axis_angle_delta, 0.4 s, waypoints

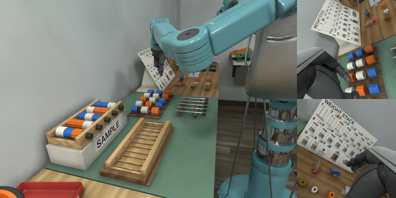R 440 -282 316, 0 0 -100, 100 0 0, 96, tips 15 -12 123, 21 106 124, 4 106 125. L 483 216 225, -1 0 -100, -72 69 0, 11, tips 16 -28 123, 17 -64 124, 6 -43 73. Base. Camera -10 939 447, 58 -73 -37, -80 -60 -7

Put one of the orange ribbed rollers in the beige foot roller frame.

right position: 0.0 0.0 0.0
left position: 2.3 2.2 -2.1; rotation: -0.01 0.00 -1.00 28.5; gripper: 2.8; thumb: -0.1 1.0 0.1; index: -0.2 -1.3 0.2; middle: 0.0 0.0 0.2
